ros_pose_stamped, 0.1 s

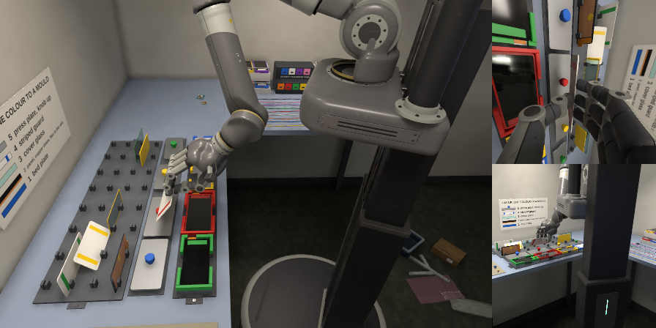R 464 191 127, 64 27 -72, 67 28 69, 0, tips 0 -11 176, 30 11 178, 0 10 178, -30 8 178. Base. Camera 82 784 712, 24 -77 -59, -95 -32 4
pose: {position: {x: 0.4642, y: 0.1906, z: 0.1273}, orientation: {x: 0.513, y: 0.773, z: 0.312, w: 0.205}}
gripper: {position: 0.0000}
thumb: {thumb_x: 0.0000, thumb_y: -0.0112, thumb_z: 0.1760}
index: {index_x: 0.0303, index_y: 0.0105, index_z: 0.1779}
middle: {middle_x: 0.0000, middle_y: 0.0096, middle_z: 0.1780}
ring: {ring_x: -0.0303, ring_y: 0.0083, ring_z: 0.1780}
base: {forward: 0.0000, left: 0.0000, turn_left: 0.000}

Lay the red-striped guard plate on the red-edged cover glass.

pose: {position: {x: 0.4287, y: 0.1735, z: 0.1098}, orientation: {x: 0.504, y: 0.758, z: 0.346, w: 0.227}}
gripper: {position: 0.0003}
thumb: {thumb_x: 0.0000, thumb_y: -0.0022, thumb_z: 0.1720}
index: {index_x: 0.0303, index_y: 0.0064, index_z: 0.1767}
middle: {middle_x: 0.0000, middle_y: 0.0055, middle_z: 0.1765}
ring: {ring_x: -0.0303, ring_y: 0.0024, ring_z: 0.1763}
base: {forward: 0.0001, left: 0.0000, turn_left: 0.000}
